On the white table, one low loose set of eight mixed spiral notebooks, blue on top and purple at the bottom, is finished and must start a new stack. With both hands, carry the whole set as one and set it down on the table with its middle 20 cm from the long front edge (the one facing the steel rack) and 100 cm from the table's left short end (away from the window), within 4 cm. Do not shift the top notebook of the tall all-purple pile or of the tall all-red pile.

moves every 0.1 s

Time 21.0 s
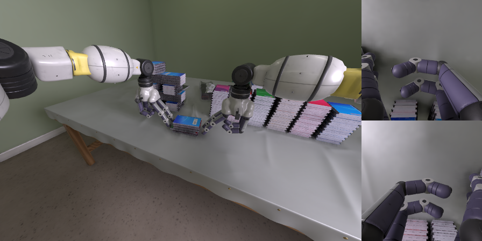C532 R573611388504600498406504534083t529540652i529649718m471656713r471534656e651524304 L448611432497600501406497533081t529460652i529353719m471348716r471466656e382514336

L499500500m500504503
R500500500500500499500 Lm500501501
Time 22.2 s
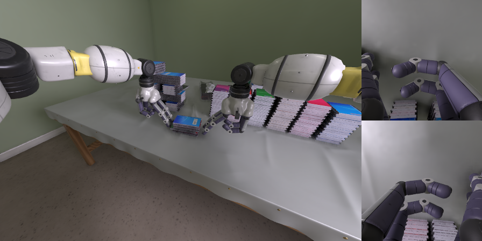C532 R573611388505600498406505534083t529540652i529649718m471656713r471534656e651524304 L448611432495600501406495533083t529460652i529351718m471351717r471466656e383513337

hold
Rm500495504
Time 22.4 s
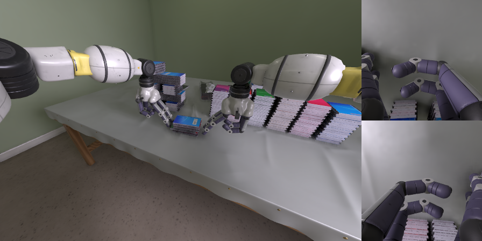C532 R573611388505600498406505534083t529540652i529649718m471651716r471534656e651524304 L448611432495600501406495533083t529460652i529351718m471351717r471466656e383513337

hold
hold
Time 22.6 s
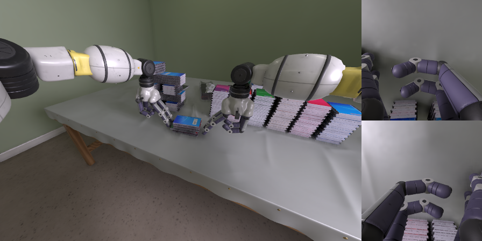C532 R573611388505600498406505534083t529540652i529649718m471650717r471534656e651524304 L448611432495600501406495533083t529460652i529351718m471351717r471466656e383513337

hold
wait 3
R496497509500497499500 L501499494501497502500
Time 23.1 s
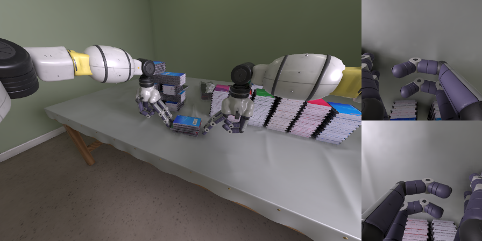C532 R573611388505600498406505534083t529540652i529649718m471649718r471534656e651524304 L448611432495600501406495533083t529460652i529351718m471351717r471466656e383513337

R492493516499495497500 L502499488501495503500
R490494512499496498500 L505499490
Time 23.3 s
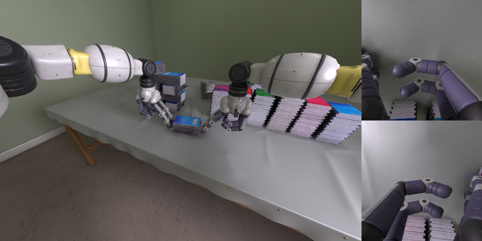C532 R571609391506600497405507530083t529540652i529649718m471649718r471534656e646524307 L449611430493600502405493530083t529460652i529351717m471351717r471466656e383511336

R491499505 L506500495500499500500
R494502503 L509501497
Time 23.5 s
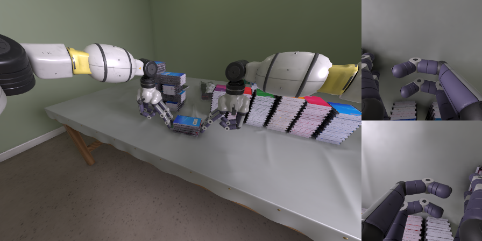C532 R570609392507600497404508529083t529540652i529649718m471649718r471534656e644524308 L450611429493600503405492529083t529460652i529351718m471352718r471466656e383511335

R495502502502500501500 L509502498499500498500m500499500
R495502501502500503500i500501499m500501499 L508503498498500497500i500497498m500500501
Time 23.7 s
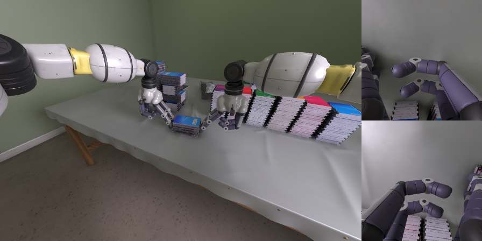C532 R568609393507600498404507529083t529540652i529648718m471649718r471534656e644524309 L452611428494600502404493529082t529460652i529352718m471352718r471466656e384511336

R496502501501500504500i500502498m500501498 L507502497499500496500i500496497
R496501501501500503500i500503498m500503498 L507502498499500496500i500495497m500497498
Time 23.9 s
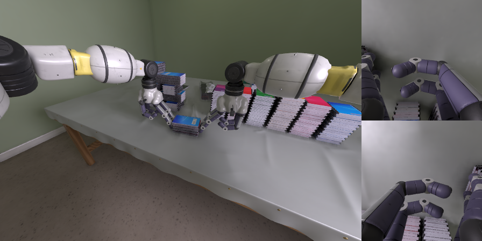C532 R568610393504600499404504529081t529540652i529647719m471647719r471534656e645525308 L453612428496600501404496529081t529460652i529353719m471354720r471466656e383512336

R496500501501500503500i500505496m500505496 L506501498499500496500i500494496m500494496
Ri500508495m500508495 Li500492495m500493495
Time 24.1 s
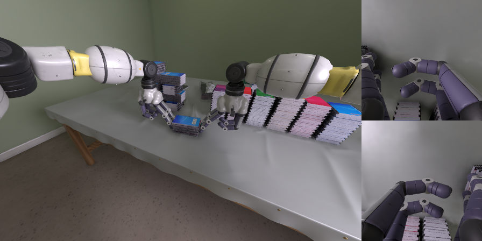C532 R567610393503600499404503529079t529540652i529645720m471645720r471534656e646526308 L454612427498600500404498528079t529460652i529355721m471356721r471466656e382513336

R498499500500500501500i500511493m500511493 L503499499
R501499499500500499500i500511492m500511492 L500498500500500501500
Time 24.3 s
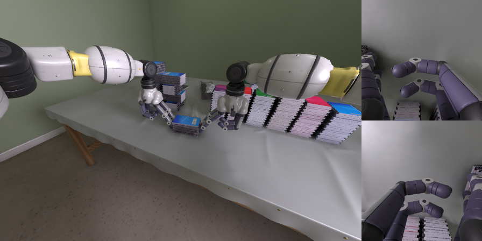C532 R568610393503600499404503529080t529540652i529646720m471647719r471534656e646526308 L454612427498600500404498528079t529460652i529355721m471356721r471466656e382513336

R505499498499500498500i500510492m500511492e497493499 L496497501501500504500
R508500497499500497500e499496499 L492497502502500504500
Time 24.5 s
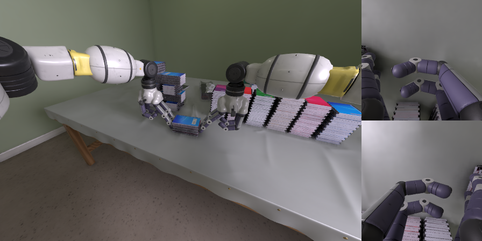C532 R569610393505600498404505529086t529540652i529652716m471652716r471534656e645524308 L453612428495600501404495528083t529460652i529351718m471352718r471466656e383512336

R510502497499500497500m500505497e501499499 L489498503501500503500i500498498m500498498
R507503498i500497503m500497503 L492500503i500500499m500501500
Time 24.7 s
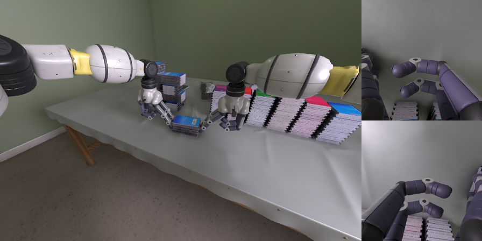C532 R571611392507600498404507529090t529540652i529656712m471657712r471534656e645524308 L450611429493600502404493528086t529460652i529348716m471349716r471466656e383511336

Ri500494505m500493505 Li500503501m500502501
Rm500496503
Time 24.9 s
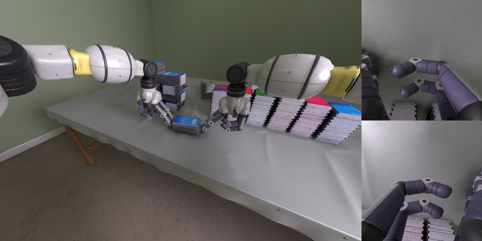C532 R572611392507600498404508529087t529540652i529653715m471653715r471534656e646524307 L450612429493600502404493528085t529460652i529350716m471350717r471466656e383512336

R500499500m500497502 Li500501501
Ri500498501m500498501
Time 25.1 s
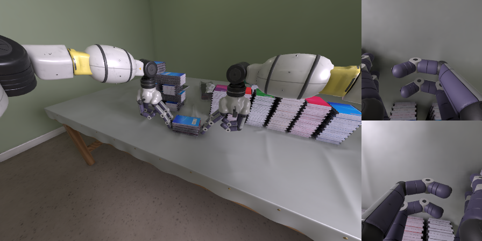C532 R572611392507600498404508529085t529540652i529650717m471652716r471534656e646524307 L450611429493600502404493528084t529460652i529351717m471351717r471466656e383511336

R498502499500501498500 L501503502501502501500
R495503497499502496500 L503504504
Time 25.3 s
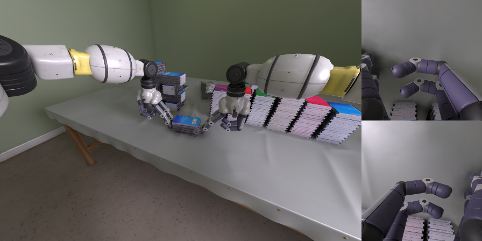C532 R572611392508600497405509529083t529540652i529649717m471649718r471534656e645524308 L450612429492600502405492529084t529460652i529350717m471351717r471466656e383511336

R493503499499502496500 L505504502500501501500
R493503502 L506503500500501501500
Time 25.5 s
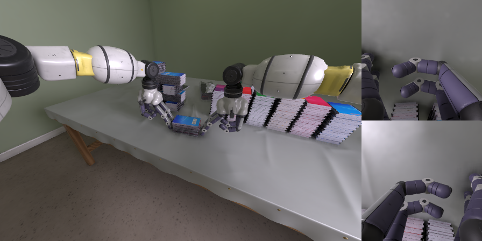C532 R570612391511599497406512531083t529540652i529649717m471649717r471534656e642524309 L451613430492600502405492530084t529460652i529350717m471351717r471466656e385512336

R494503502500500500500 L507503498500500500500
R492506502500500502500i500499501 L508504498500500498500m500500501
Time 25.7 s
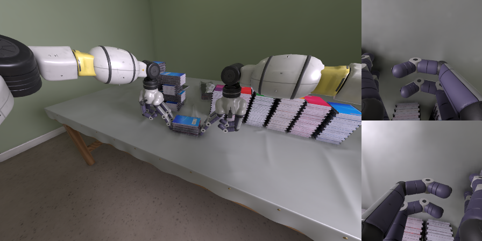C532 R569612392511599497406511531083t529540652i529649717m471649717r471534656e641524310 L452613429492600502405492530084t529460652i529350717m471351717r471466656e386512337

R491509503501500505500i500498503 L508508498499500495500
R492512503502500507500i500497503 L508511497497500492500
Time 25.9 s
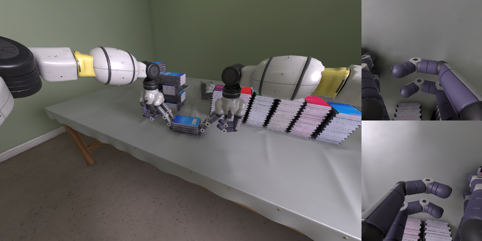C532 R567613393507600498405507531079t529540652i529645721m471645720r471534656e643526310 L454614429495600502405495530081t529460652i529353719m471353720r471466656e384514337

R491514503503500509500i500502499m500505497 L510513497497500490500m500496497
R490516503503500509500i500508495m500509494e517511494 L511514497497500490500m500494495
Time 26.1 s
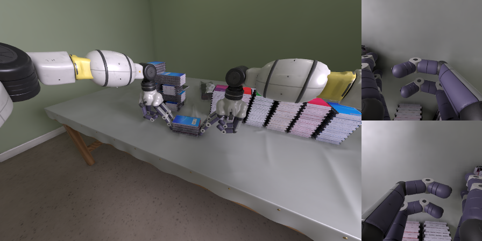C532 R566615393499600500405499531073t529540652i529639725m471639724r471534656e648529308 L455617429503600499405503530076t529460652i529358722m471359723r471466656e380517338

R489513502503500508500i500509494m500511493 L512511496497500491500i500490493m500494495
R488509503502500507500m500512493 L512507496497500492500i500488493m500489493
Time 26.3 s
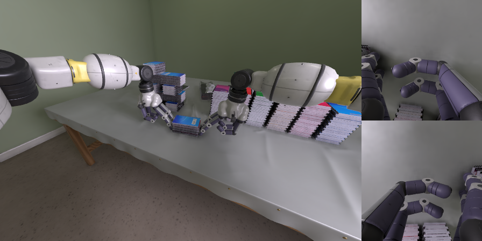C532 R565618393491600503405491530070t529540652i529636727m471636725r471534656e653531306 L456619428511599497405511530071t529460652i529364725m471364725r471466656e376520338

R489500502501500504500i500511493m500512493 L511499497498500495500i500488493m500488493
R491491502501500502500i500512493m500512493 L510489497499500497500i500488493m500488493
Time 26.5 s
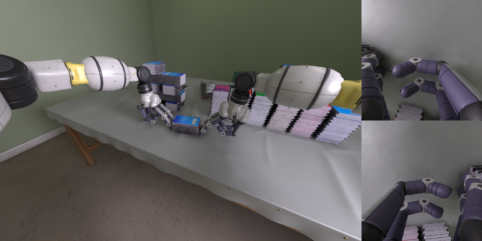C532 R564618393487599504406486530067t529540652i529632728m471633728r471534656e656533304 L457619428515599495406516530068t529460652i529366727m471366727r471466656e374522338

R491485501i500512493m500512493 L510483497500500498500i500488493m500488493
R491483502501500501500i500512493m500512493 L510482497500500498500i500488493m500488493
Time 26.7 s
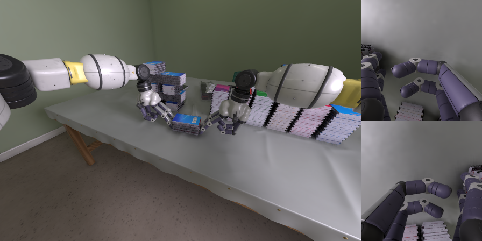C532 R564616394487599504406486530065t529540652i529630729m471631728r471534656e656532304 L458616428517598495406517530067t529460652i529368727m471367727r471466656e374522338

R491486502501500502500i500512494m500512494 L510486497i500488493m500488493
R491490502i500512494m500512494 L510491497499500498500i500488493m500488493
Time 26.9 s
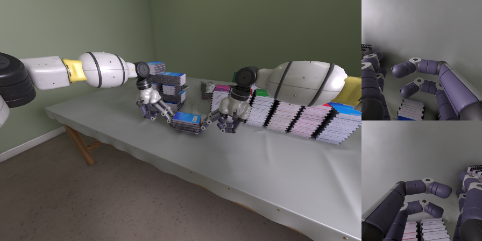C532 R563613394486599505406486531062t529540652i529628730m471628730r471534656e655532304 L458613428517598494406518530065t529460652i529369728m471369728r471466656e374521337

Ri500512494m500512494 L509495497
Ri500512494m500512494 L507498497
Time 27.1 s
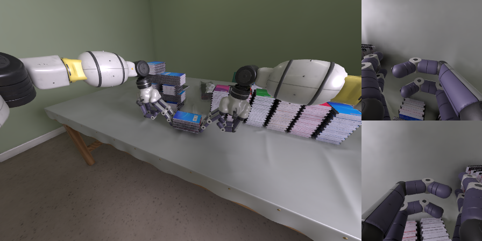C532 R563612394486599504406486531060t529540652i529625732m471626731r471534656e655531304 L459612427518598494406519530064t529460652i529370728m471370728r471466656e374521337

R494497501
hold
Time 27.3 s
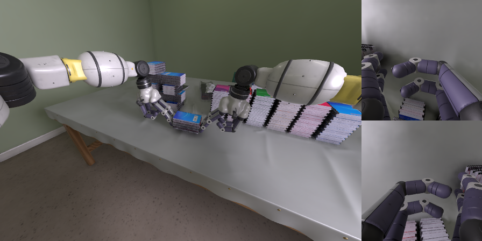C532 R563612394487599504406486531058t529540652i529624732m471625732r471534656e655531304 L459613427518598494406519529064t529460652i529370728m471370728r471466656e374521337

R494497501
R492498501 L504499498
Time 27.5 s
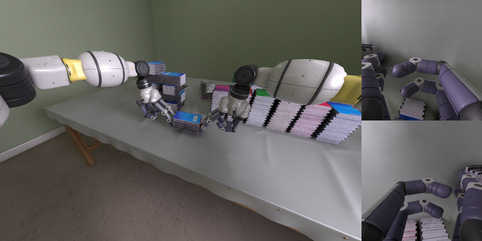C532 R562612394487599504406486531058t529540652i529624732m471624732r471534656e654531304 L459612427518598494406519529064t529460652i529370728m471370728r471466656e374521337

R489498502501500503500 L502499499
R485498503 L497499500500501499500
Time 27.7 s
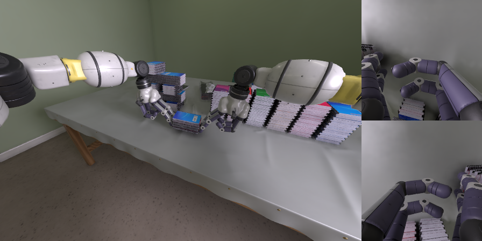C532 R561612394486599504406486531058t529540652i529623733m471624732r471534656e654531305 L458613427518598494406519530064t529460652i529370728m471370728r471466656e374521337

R481498504501500504500e493498504 L493499501
R475499505 L487499502
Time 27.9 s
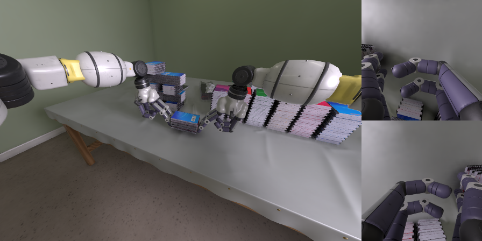C532 R559613395485599504406485531057t529540652i529623733m471624732r471534656e652531306 L455613428518598494407519530064t529460652i529370728m471370728r471466656e372521337

R470499506502500504500 L482499503500500498500
R465499507502500504500 L478499505e488501496
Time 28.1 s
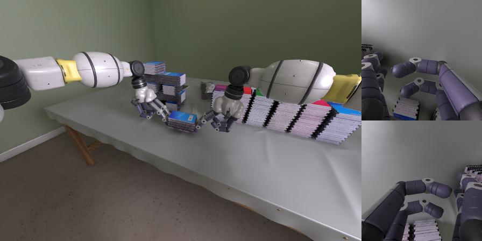C532 R554613396485599505406484531057t529540652i529623733m471624732r471534656e649531308 L450613429519598494407520530064t529460652i529370728m471370728r471466656e369522336

R463498507 L476499505
R463497507e478498511 L477498505
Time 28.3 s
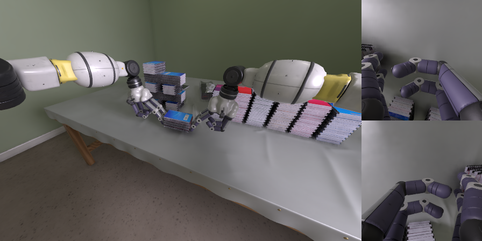C532 R547613397484599505406483531057t529540652i529623733m471624732r471534656e644531310 L443612431520598494407521530064t529460652i529370728m471370728r471466656e367522335

R463497507 L476499505500501500500
R462496507 L475499505
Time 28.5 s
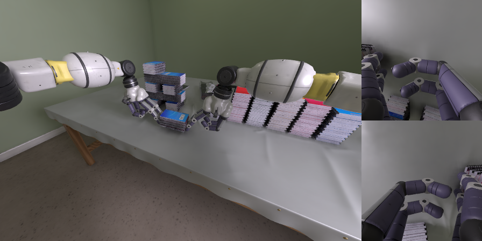C532 R540613399484599505406483531057t529540652i529623733m471623732r471534656e639531313 L437612433520598493407521530064t529460652i529370728m471370728r471466656e364523335

R462498507 L475500505
R462497507502501503500e477499509 L475499506
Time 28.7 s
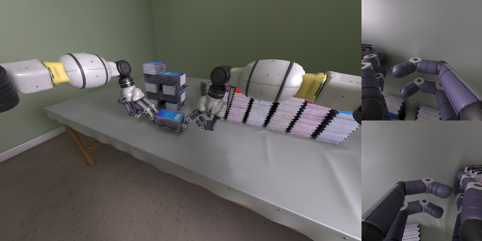C532 R533613400484599505406483531057t529540652i529623733m471623732r471534656e633531316 L430613434520598493407521530064t529460652i529370728m471370728r471466656e361525334

R463497507e477498508 L476498505
R462496508e475501509 L475498505
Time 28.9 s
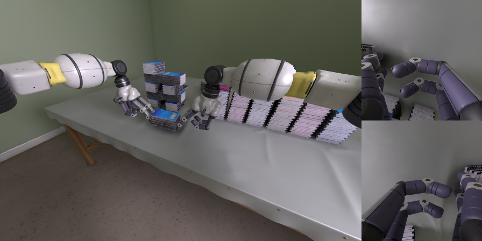C532 R526613401484599505407483532057t529540652i529623733m471623732r471534656e627530318 L423613436520598493407521530064t529460652i529370728m471370728r471466656e359526333

R462497508e475503509 L475499506
R462498507e475502508 L475499506
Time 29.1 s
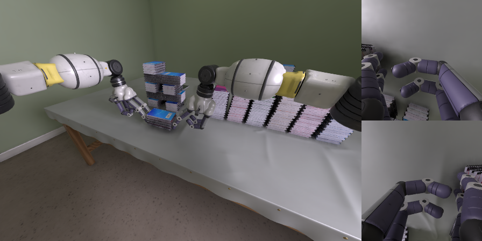C532 R519613403484599505407483532057t529540652i529623733m471623732r471534656e621531320 L416613437520598493407521530064t529460652i529370728m471370728r471466656e358527333

R463498507e475502507 L476499505
R466500507e478504506 L478502504
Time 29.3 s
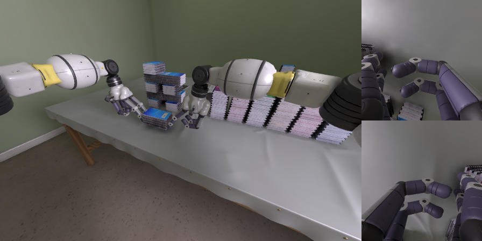C532 R513613405484599505407483532057t529540652i529623733m471623732r471534656e614531322 L410612439520598493407522531064t529460652i529370728m471370728r471466656e356528333

R468504506e481505505 L481507504
R476507505 L488509503
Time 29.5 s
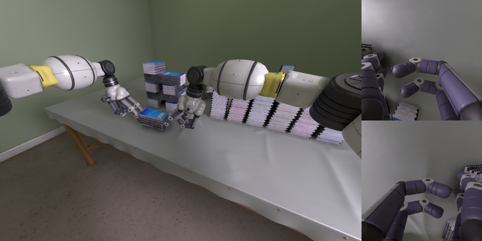C532 R507615406484599505407483532057t529540652i529623733m471623733r471534656e609532323 L404614440520598493407522531064t529460652i529370728m471370728r471466656e355529332

R484508503 L496510501
R489506502 L502508500501501501500
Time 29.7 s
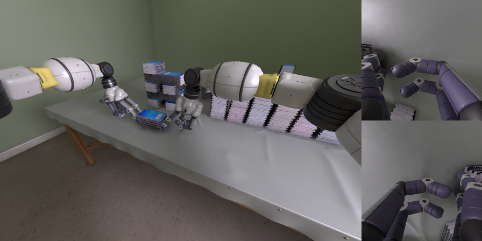C532 R505617406484599505407484532057t529540652i529623733m471623732r471534656e606533324 L402616441520598493407522531064t529460652i529370728m471370728r471466656e354531333

R492504501 L504505499
R494504501 L506505498
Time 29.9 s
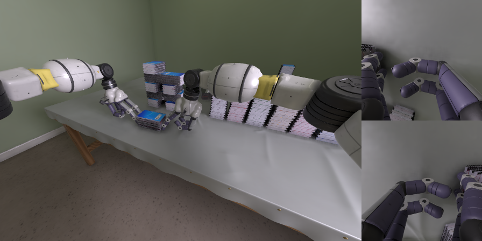C532 R504618406483598506407482531057t529540652i529623733m471623732r471534656e607534324 L401618441520598493407521531064t529460652i529370728m471370728r471466656e354531333

R494506501 L506506498
R497506500500500500500i500512494m500512494 L504505499500501502500
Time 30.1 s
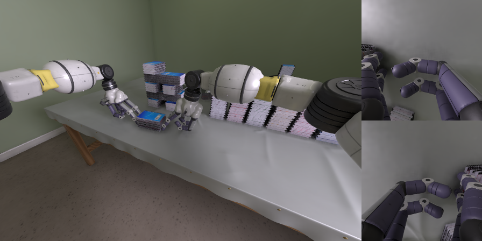C532 R504619407482598506407481531057t529540652i529623733m471623732r471534656e609535324 L401620441519598494407520531064t529460652i529370728m471370728r471466656e353532333

R500505498499500497500i500512494 L502502501501501503500
Ri500512494m500512494 L502499500
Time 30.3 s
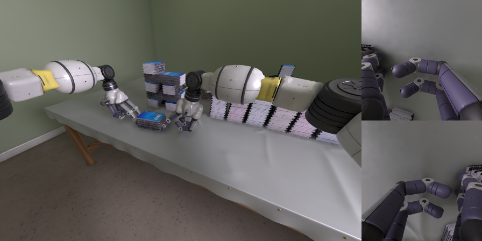C532 R505619406482598506407481531061t529540652i529627731m471627730r471534656e609535324 L400620441517598494407518531067t529460652i529367727m471367727r471466656e354531333

R497503499i500512494m500512494
R497503500499500497500i500512494m500512494
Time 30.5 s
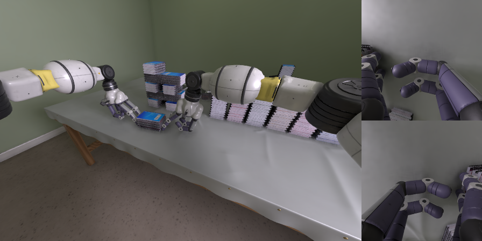C532 R505619406482598506407481531062t529540652i529628730m471629730r471534656e609535324 L400620441517598494407518531069t529460652i529366726m471366726r471466656e354531333

Ri500512494m500512494
Ri500512494m500512494
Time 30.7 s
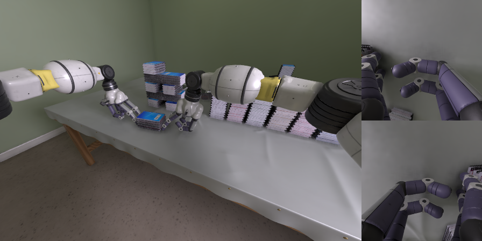C532 R505619406483598506407482531064t529540652i529629730m471630729r471534656e609535324 L400620441517598494407518531069t529460652i529366726m471366726r471466656e354531333

hold
Ri500512493m500512493
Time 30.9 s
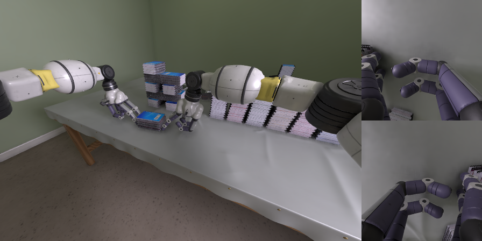C532 R505619406483598506407482531065t529540652i529630730m471631729r471534656e609535324 L399620441517598494407518531068t529460652i529366726m471366726r471466656e354531333

R500500500500500500500 L500500500500500500500
hold
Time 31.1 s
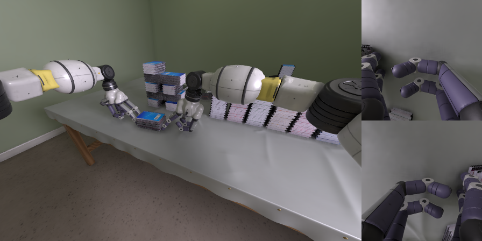C532 R506619406482598506407481531067t529540652i529633728m471633728r471534656e611535324 L399620441517598494407518531070t529460652i529364725m471364725r471466656e354531333

Ri500512493m500512493 Li500488493m500488493
Ri500512493m500512493 Li500488493m500488493
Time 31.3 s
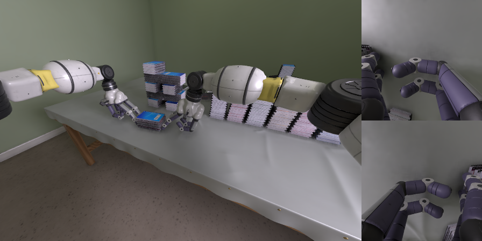C532 R506619406482598506407481531069t529540652i529635727m471636726r471534656e611535324 L399620441516598494406517531072t529460652i529362724m471362724r471466656e354531333

L504499499
Ri500510494m500510494 Lt500502510i500511504m500511504r500505516
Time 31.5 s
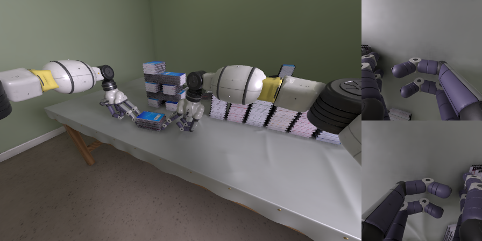C532 R507620406483598506407482531070t529540652i529636726m471637726r471534656e611535324 L398620442516599494406517531073t529460652i529361724m471361724r471466656e354531333

R497498500499500497500i500504498m500504498 L504497500500501501500t500540561i500594506m500593506r500580576
R499497498498500494500i500498501m500498501 L500495501501501503500t500604579i500591504m500591504r500602575
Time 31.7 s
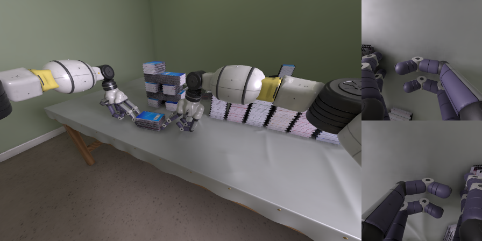C532 R506619406484599505406483531075t529540652i529641724m471641723r471534656e608535324 L400619441517598494407518531060t529467676i529382730m471382730r471478688e354531333

R506495496498501493500t500498501r500498501 L490498503502500506500t500610559i500564501m500564501r500603546
R511493496499500495500t500483533i500489506m500489506r500483534 L482508504502499508500t500587520i500512501m500504502r500588515
